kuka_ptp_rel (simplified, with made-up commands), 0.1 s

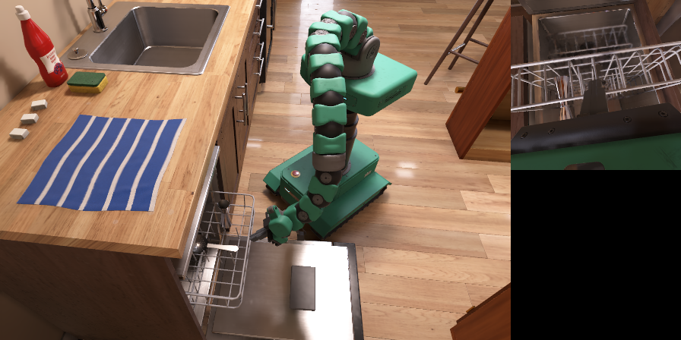R joints -2 31 -25 14 -68 19 139, 669 216 500, 62 -43 -65, 57 82 0, 0. Torso joints 191. Camera 1003 668 1477, -40 -53 -75, -79 62 -1

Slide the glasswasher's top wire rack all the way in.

PTP_REL {A1 1.12, A2 0.59, A3 0.60, A4 -0.38, A5 -3.90, A6 0.49, A7 0.12}
